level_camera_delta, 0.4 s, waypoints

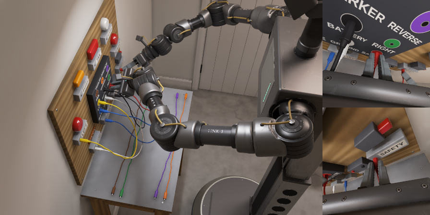R -156 1136 1158, -81 56 -16, 17 50 85, 11. L -190 1081 994, -71 60 36, 18 -34 92, 11. Base. Camera 2198, 1 78 63, 100 -1 0

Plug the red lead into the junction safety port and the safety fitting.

R489501503500501502489 L491501502500499500490 B500500500
